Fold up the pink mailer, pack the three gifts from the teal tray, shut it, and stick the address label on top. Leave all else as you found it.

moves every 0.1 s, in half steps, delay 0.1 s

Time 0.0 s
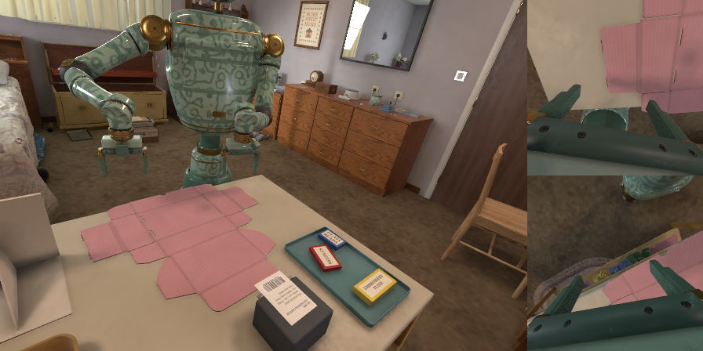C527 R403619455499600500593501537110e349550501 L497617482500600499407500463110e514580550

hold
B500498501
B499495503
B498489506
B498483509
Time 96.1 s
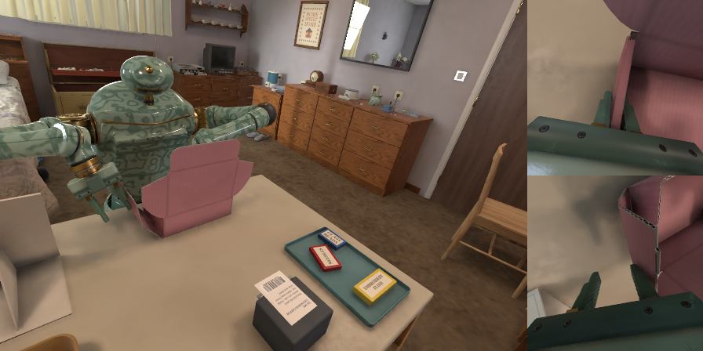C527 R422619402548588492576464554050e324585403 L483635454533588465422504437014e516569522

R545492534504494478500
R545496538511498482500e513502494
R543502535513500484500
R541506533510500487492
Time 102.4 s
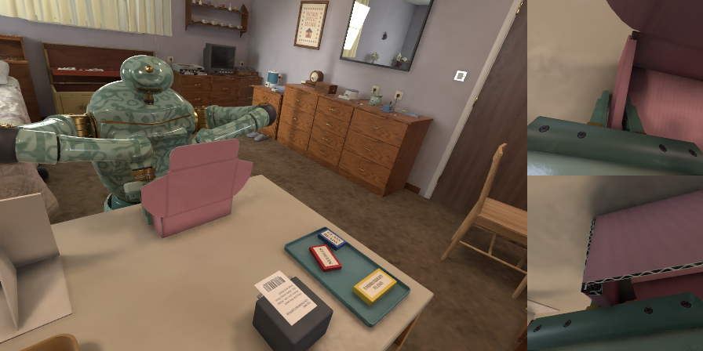C527 R439635416528587460577505564013e363575399 L483635454532588465423503437013e516570522

hold
hold
hold
hold
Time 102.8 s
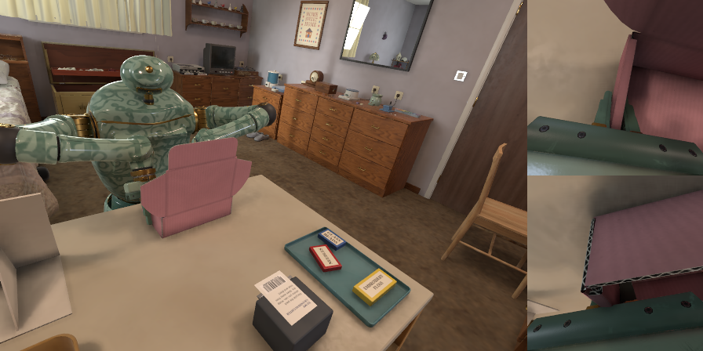C527 R439635416528587460577505564013e363575399 L483635454532588466423503437013e516570521

hold
R503514496499502496497 L503516496495498495497
R503512496501502494500 L503512496492498499500
R503510496499502494497 L503512496492498497497
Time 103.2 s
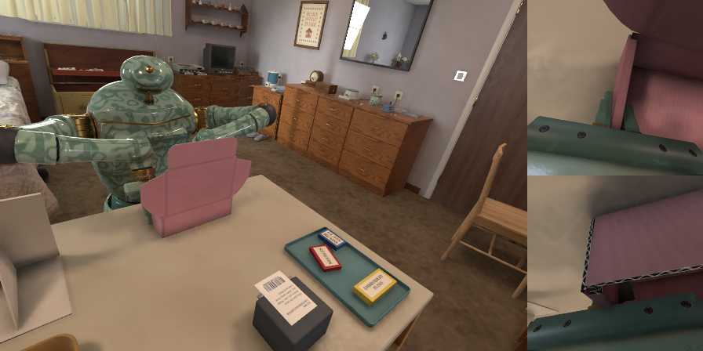C527 R439635416529588461577503564010e363575398 L482635454531588465423502436012e516570522

L505512497
hold
hold
L503512496497500493497
R501508494 L503510496
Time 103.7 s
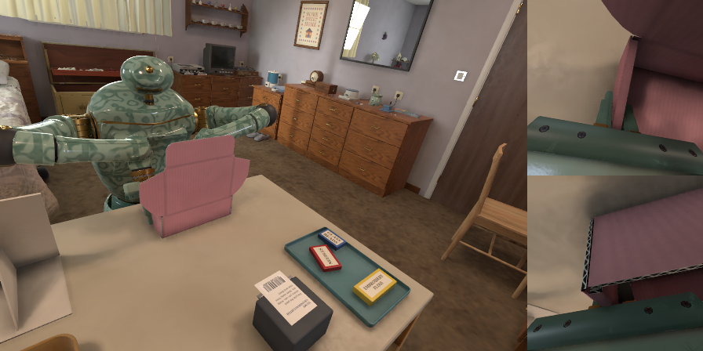C527 R439635416529588462577502564009e362576398 L483635454531588464423501436010e516570522

R501498494 L503500496
R503488494 L503488496
R503474496 L503476496
R500466500 L502468500
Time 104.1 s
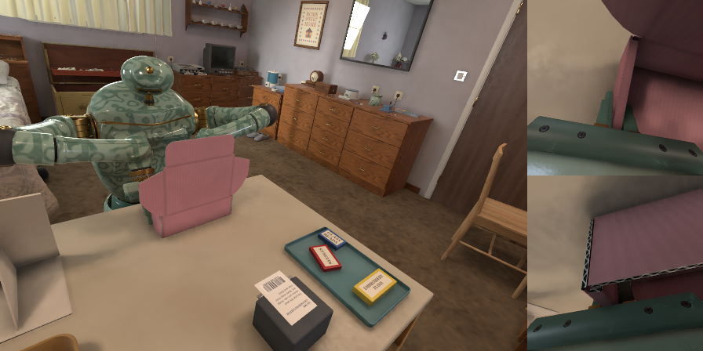C527 R439635416530587461577502564010e362575398 L483634453532588464423501436010e516570522

R500476502 L500478502498500498500
hold
hold
hold
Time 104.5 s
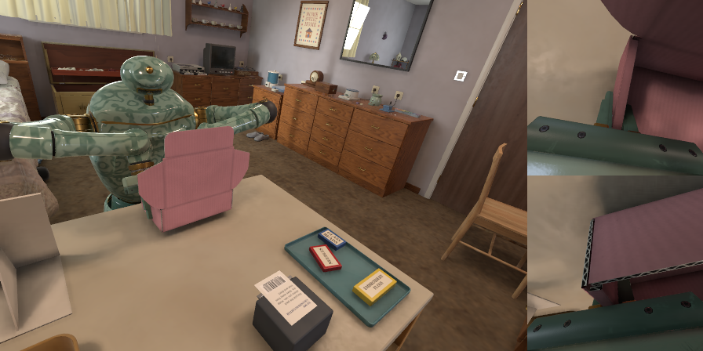C527 R439630416531586460577502564009e361572399 L483630453532587462423501436010e516567524

L500500502
hold
L499502504
hold
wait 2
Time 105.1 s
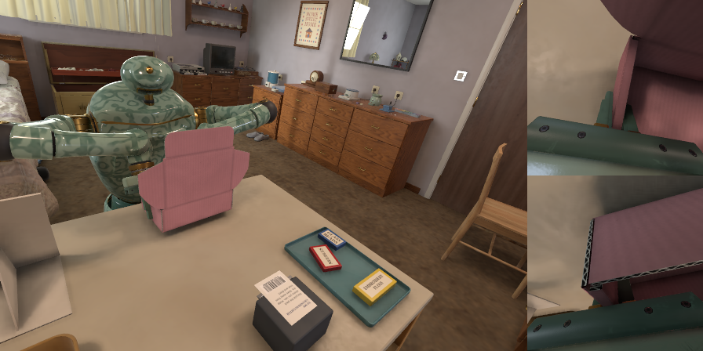C527 R439630416531586460577502564009e361572399 L483630454532587462423501436009e516567524

hold
B500503497
B499508494
B499514490
B499521486
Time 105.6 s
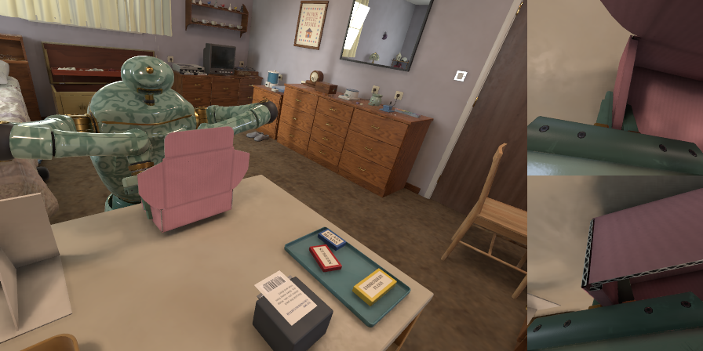C527 R439630416531586460578501563009e361573400 L483630454532587462423501436009e517567524

B498527482
B498532477
B498537474
B498543470
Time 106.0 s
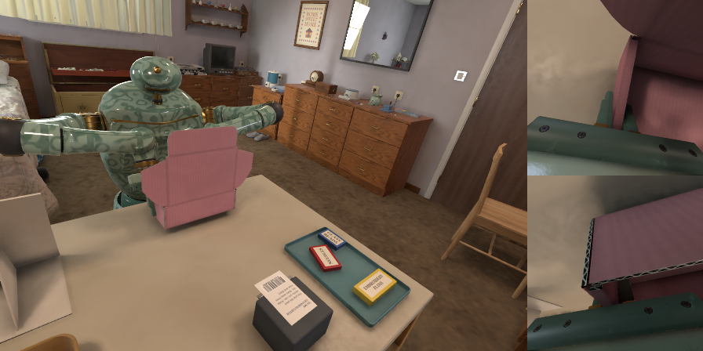C527 R440630421529586459581502559009e361573409 L486630456530587460419501441009e523567524

B498548466
B498552464
B497557461
B497560458
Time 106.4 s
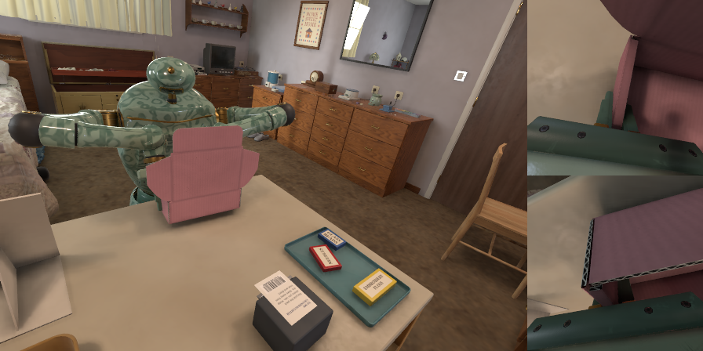C527 R443630428524586456586501551009e363573424 L492630459526587458414501449009e536567523

B498563456
B498567454
B498569453
B498570451
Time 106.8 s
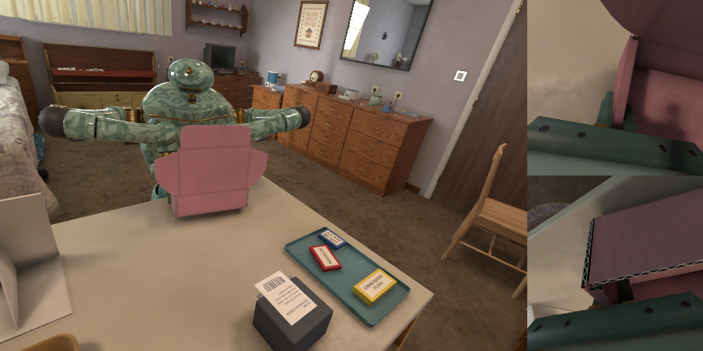C527 R448630438518586453592501539009e368573444 L500630462520587455408501461009e552567520

B498571451
B497572450
B497572450
B498572450
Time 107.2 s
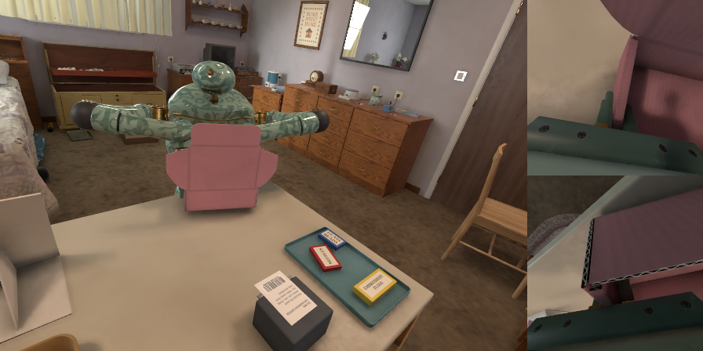C527 R455630448511586451597501525009e377573466 L510630464513587452403501475009e570567514

B498570451
B498569452
B497567454
B497566455
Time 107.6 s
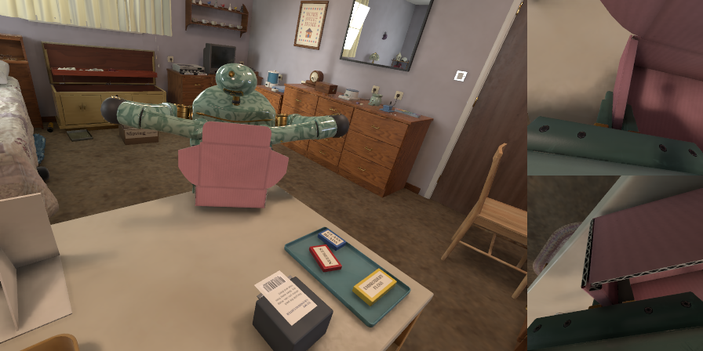C527 R463630457504586450599502510009e388573487 L520630465506587451401501489009e586567505

B498562457
B498559459
B498554462
R498498502 B498550465
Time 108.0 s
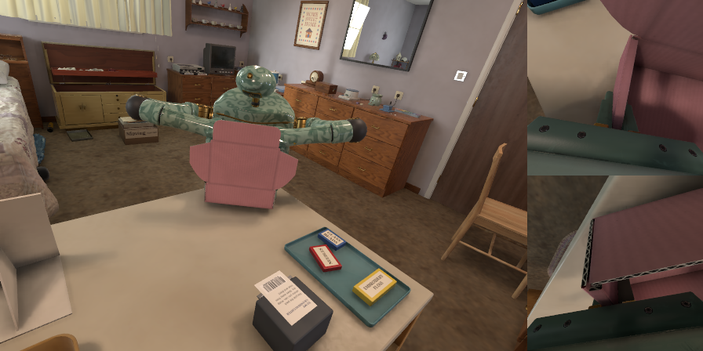C527 R471630464497586450600502497009e401573503 L529630464499587450400501502009e600567496

B498545469
B498540472
B498536475
B498530479
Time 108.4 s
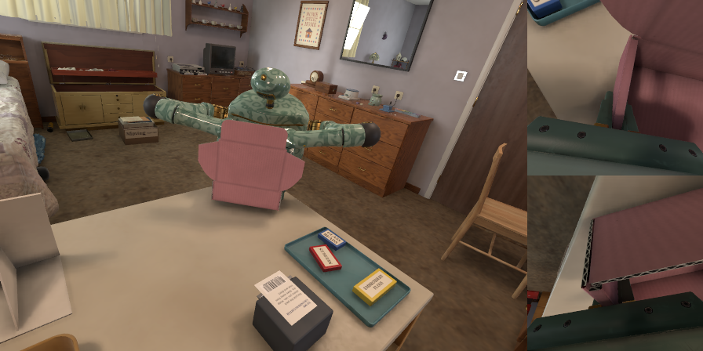C527 R478630469492586450599502488009e412573514 L535630463495587451401501512009e609567487

B498524483
B499518488
L500498502 B499512492
B500506496
